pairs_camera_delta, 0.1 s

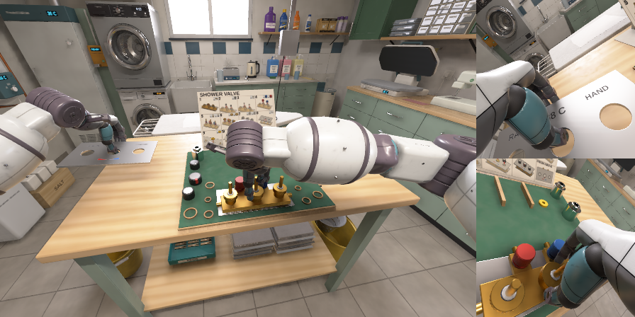R 59 100 585, -2 83 55, 58 -44 69, 32, tips 20 22 153, 22 93 155, 8 56 79. L -473 -52 697, -3 72 69, 17 68 -71, 50, tips 22 -22 154, 30 -92 155, 6 -93 155. Base. Head -10 33. Camera 479, 0 -84 -55

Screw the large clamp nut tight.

R: position x=-1 y=+0 z=+0 rotation rx=+0.0 ry=-9.4 rz=-6.7 grip=-1 thumb thumb_x=+1 thumb_y=+1 thumb_z=+0 index index_x=+0 index_y=+0 index_z=+0 middle middle_x=+0 middle_y=+0 middle_z=+0 | L: position x=+1 y=-1 z=-1 rotation rx=-0.2 ry=+0.1 rz=-0.1 grip=-15 thumb thumb_x=+1 thumb_y=-15 thumb_z=-2 index index_x=+0 index_y=+9 index_z=-1 middle middle_x=+0 middle_y=+4 middle_z=-1 | base forward=+0 left=+0 turn_left=+0.0 | head pan=+0.0 tilt=+0.1
